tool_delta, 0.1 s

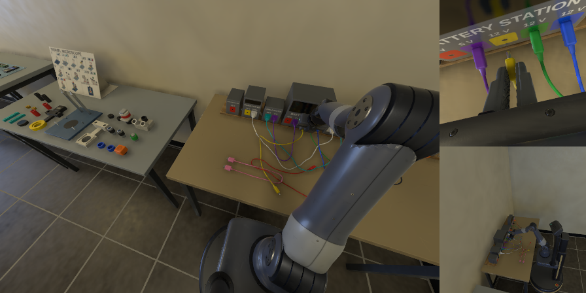R 425 531 528, 15 87 47, 96 -1 -29, 11. Base. Camera 593, 0 79 61, 100 0 0

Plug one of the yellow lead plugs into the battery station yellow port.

R502500501500500500489 B500500500
